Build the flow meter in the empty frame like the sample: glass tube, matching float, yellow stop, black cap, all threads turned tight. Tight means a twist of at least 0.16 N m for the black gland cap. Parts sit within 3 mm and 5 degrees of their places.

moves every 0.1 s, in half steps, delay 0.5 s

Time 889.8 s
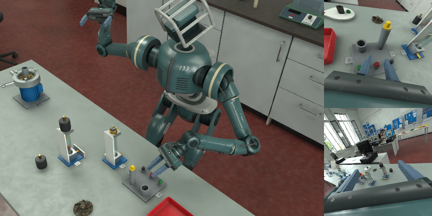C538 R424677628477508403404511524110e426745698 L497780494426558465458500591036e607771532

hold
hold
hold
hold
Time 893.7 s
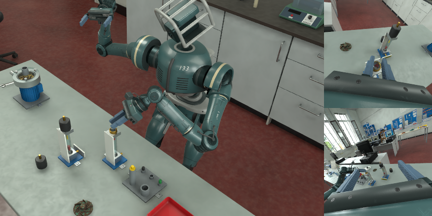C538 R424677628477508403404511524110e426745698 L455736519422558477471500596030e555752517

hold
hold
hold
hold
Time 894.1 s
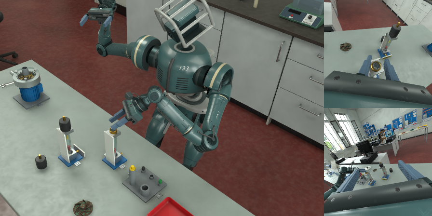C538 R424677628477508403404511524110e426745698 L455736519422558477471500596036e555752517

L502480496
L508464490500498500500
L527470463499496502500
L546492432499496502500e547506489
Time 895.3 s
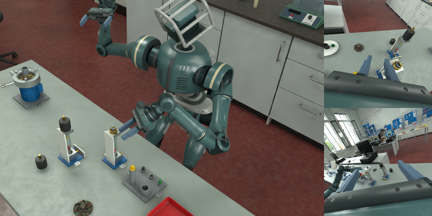C538 R424677628477508403404511524110e426745698 L470736498422556473467500594036e571754514

L502524496500498500500
hold
hold
hold
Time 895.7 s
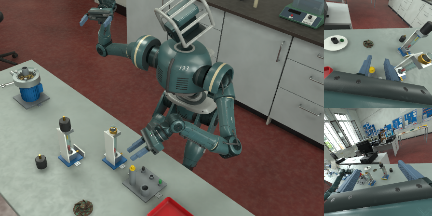C538 R424677628477508403404511524110e426745698 L477751487421554471465500594036e583761518

hold
hold
hold
hold
L497516501
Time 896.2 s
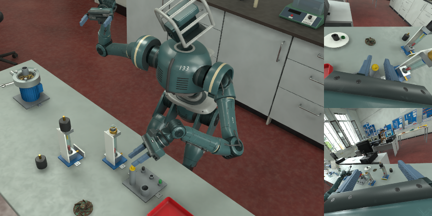C538 R424677628477508403404511524110e426745698 L478754487422554470464500593036e584762518

L498532499
L500538500
L500532500
L500518500
L500508500
hold
L500500500500500500471
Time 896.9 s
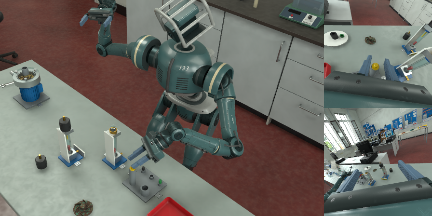C538 R424677628477508403404511524110e426745698 L477759487422554470464500593036e585764520

hold
hold
hold
hold
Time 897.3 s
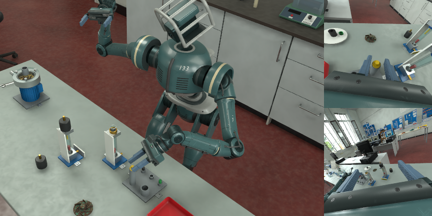C538 R424677628477508403404511524110e426745698 L477761487422554470464500593036e586765521

hold
hold
hold
L500482500
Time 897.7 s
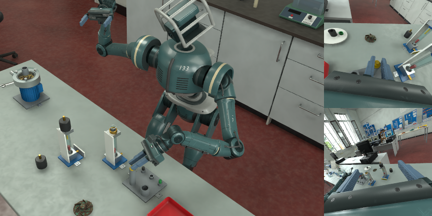C538 R424677628477508403404511524110e426745698 L477761487422554470464500593012e586765521

L500460500
L500438500
L499426502
L499420502
L499416502
L498412504500504500500
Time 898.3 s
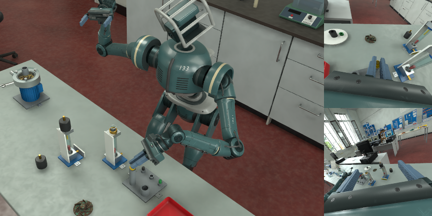C538 R424677628477508403404511524110e426745698 L477757487422554470464500593011e585764519

L495406509500506500500
L487404520500506500500
L477410533500506500500e444448485
L465424552500506500500
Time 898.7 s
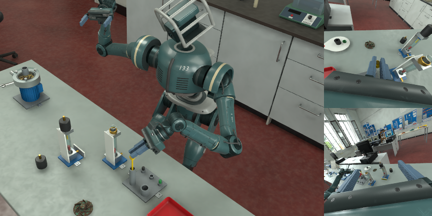C538 R424677628477508403404511524110e426745698 L477741487422554470464500593011e580756515

L455440566500506500500
L447462576500506500500
L444480581500506500500
L445494579499506502500
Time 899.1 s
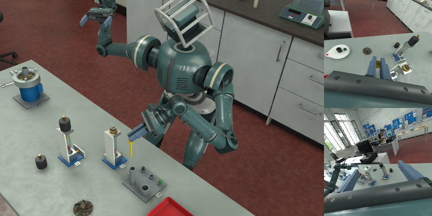C538 R424677628477508403404511524110e426745698 L475721491421555473468500595011e571744511

L451500573
L462502557502504501500
L474502538
L486502517
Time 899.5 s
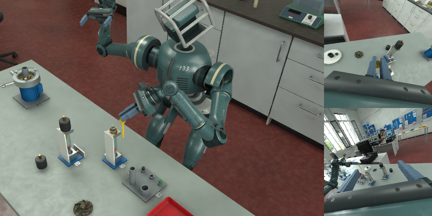C538 R424677628477508403404511524110e426745698 L464711507420555476472500596011e558737511

hold
hold
hold
hold
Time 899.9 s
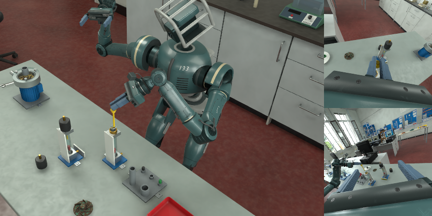C538 R424677628477508403404511524110e426745698 L456712519419554479475500597011e550736513

L502516501
L502534501
L501556498e513542505
L501570498e519552508
L500572500
L500564500
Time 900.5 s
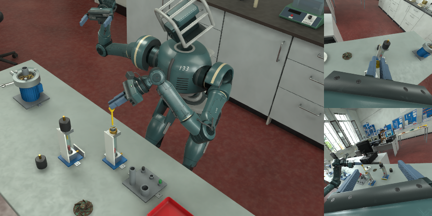C538 R424677628477508403404511524110e426745698 L455712520419554479475500597011e550737514

L500548500
L500532500
L500522500
L500520500
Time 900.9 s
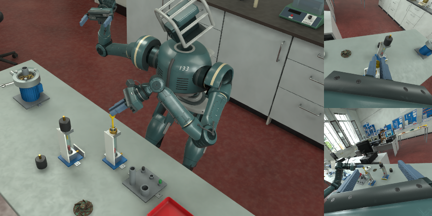C538 R423677628477508403404511524110e426745698 L455724520419554479475500597011e554747515

L500512500
hold
L500504500499500497500
hold
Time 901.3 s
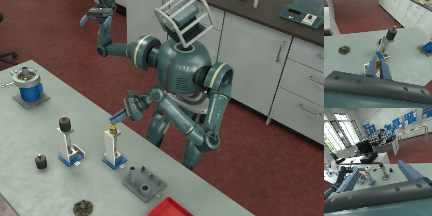C538 R424677628477508403404511524110e426745698 L455734520419554479475500597011e557752516

hold
L500504500501500498525
hold
hold
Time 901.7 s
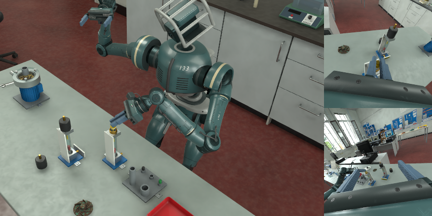C538 R424677628477508403404511524110e426745698 L455735520418554479475500597011e557752516

hold
hold
hold
L500496500
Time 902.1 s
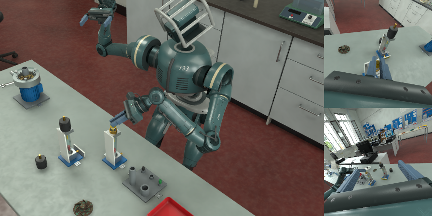C538 R424677628477508403404511524110e426745698 L455736520419555479475500597019e557752516

L500480500
L505462496499496502500
L527452483499492502500
L554454468500490500500
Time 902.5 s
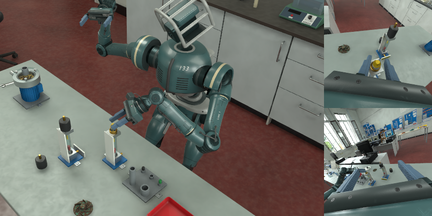C538 R424677628477508403404511524110e426745698 L455736520419555479475500597036e557752516

L576470453500488500500
L587488445500486500500
L592496441500486500500
L593496442499486502500
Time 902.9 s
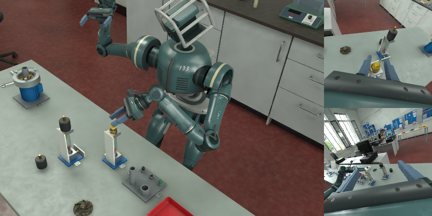C538 R423677628477508403404511524110e426745698 L457729518419554476472501596036e557749515

L592498443499486502500
L590498444500488500500
L587496445500488500500e577502510
L580496450500488500500e568502512
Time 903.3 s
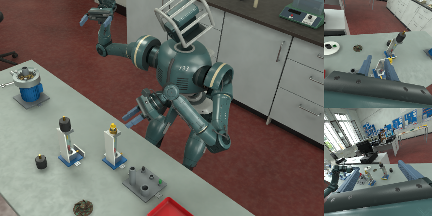C538 R424677628477508403404511524110e426745698 L475725507422554469463500593036e571748512

L561498463500490500500e551500512
L541498475498494499500
L518498487
L505500496
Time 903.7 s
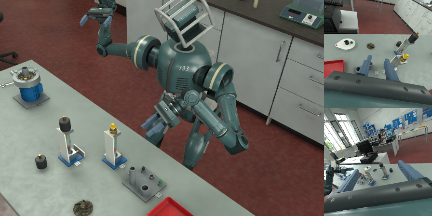C538 R424677628477508403404511524110e426745698 L495724495424553461454500589036e590748513

hold
L500500500
B499500501
B499500506
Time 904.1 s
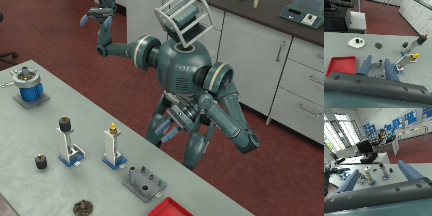C538 R424677628477508403404511524110e426745698 L504724489426553458450500587036e598748515

B500499517
B501499530
B501499542
B501499552
B501498561
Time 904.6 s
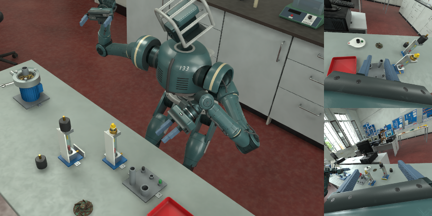C538 R424677627477508403403511523110e426745698 L505724489427553457450501586036e599748515

B501498568
B500498573
B500498576
B501498578
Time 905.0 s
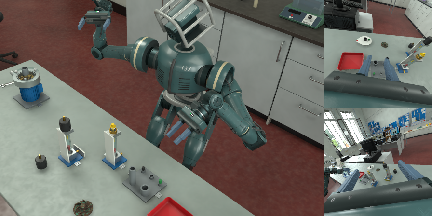C538 R424677614489508401401511512110e418745684 L521724486432553449440501580036e611748523

B501498577
B501498575
B501498571
B501498564
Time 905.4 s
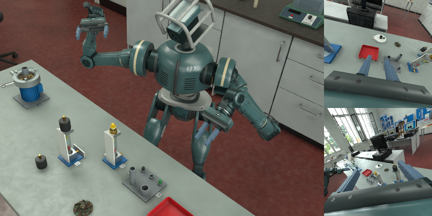C538 R429677590510508401401511491110e408745658 L551724486445553436424500565036e631748541

B501498555
L500500500 B500498546
B500499535
B500499523
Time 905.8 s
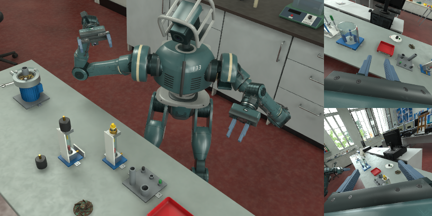C538 R439677567532508406406511469110e403745628 L582724493461553425412500547036e647748565

B500500510
hold
hold
hold
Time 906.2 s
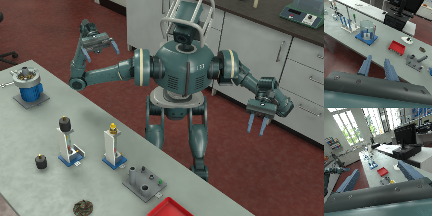C538 R448677554545508411411511456110e404745609 L600724501472553420406500534036e654748581

hold
hold
R484508491502502501500
R466518479505504503460
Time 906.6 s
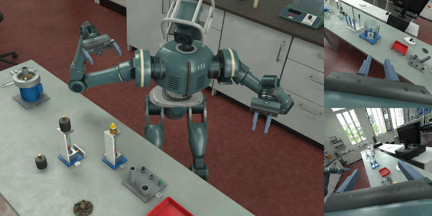C538 R449677553547508412412511454110e404745607 L602724502473553420405501532036e655748583

R443532467509506505500
R429540459511506506500
R421546452512508507500
R418548450514510508500
R417548452514510508500
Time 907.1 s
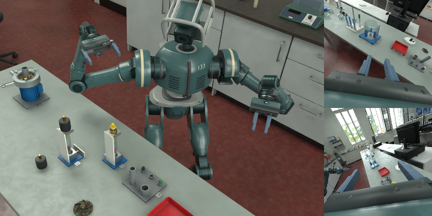C538 R446678551545510411411511456108e405746607 L602724502473553420405501532036e655748583

R415550451514510508500e500500513
R416550449514510508500
R415550451512510507500
R417548452512508507500
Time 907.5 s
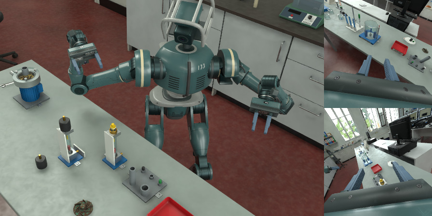C538 R429688541540520410408511462072e406750609 L602724502473553420405501532036e655748583

R417550452514510508500
R418548450514510508500
R417550452512510507500
R422562455512510507500
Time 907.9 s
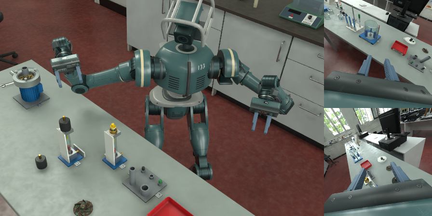C538 R411699530533531411405509469070e406749611 L602724502473553420405501532036e655748583

R433572461514510508500
R447584471514510508500
R463596480512510507500e504512518
R478604490512510507500
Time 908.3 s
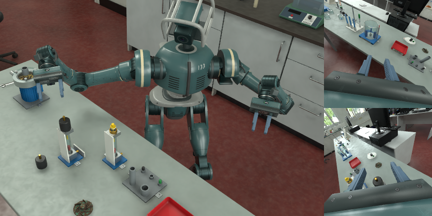C538 R393710520525541413403507475070e404745609 L602724502473553420405501532036e655748583

R490606497514510508500
R497606501514508508500
R498604504512508507500
R498596504507506504500
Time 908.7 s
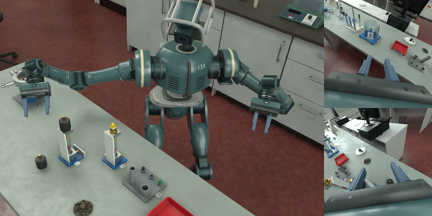C538 R382728513517551416402505483070e404745610 L602724502473553420405500532036e655748583

R500586500
R500566500
R500544500
R500522500
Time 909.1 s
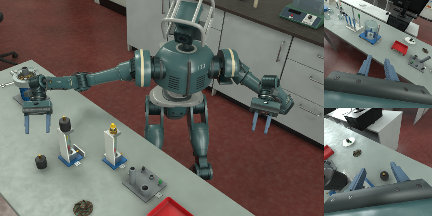C538 R380751513509560421401500489070e407752616 L602724502473553420405501532036e655748583

hold
hold
hold
hold
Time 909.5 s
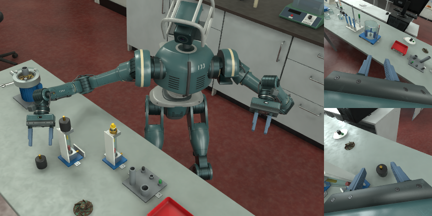C538 R380765513508561421400500490070e410757619 L602724502473553420405501532036e655748583

R499512490
R497526480
R496538470
R497546469
R498550474
R499550481
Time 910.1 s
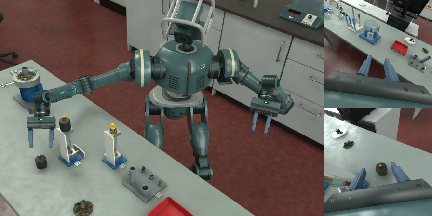C538 R380767512508561421400500490070e410758619 L602724502473553420405501532036e655748583

R500542488
R502530492
R502516496
hold
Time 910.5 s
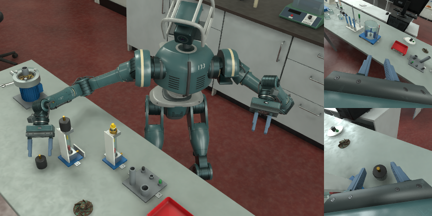C538 R379777506508561421400500490070e410758615 L602724502473553420405501532036e655748583

hold
R500500500500500500463
hold
hold
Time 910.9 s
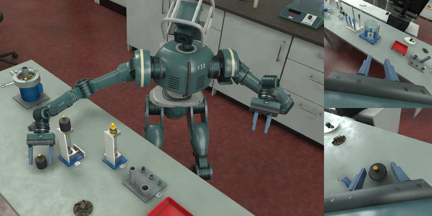C538 R379783504508561421400500490070e411760614 L602724502473553420405501532036e655748583

hold
hold
hold
hold
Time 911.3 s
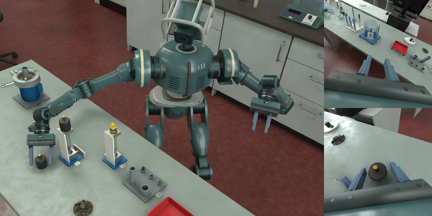C538 R379783504508561421400500490060e411760614 L602724502473553420405501532036e655748583

hold
R500480500
R500460500
R500434500502496501500
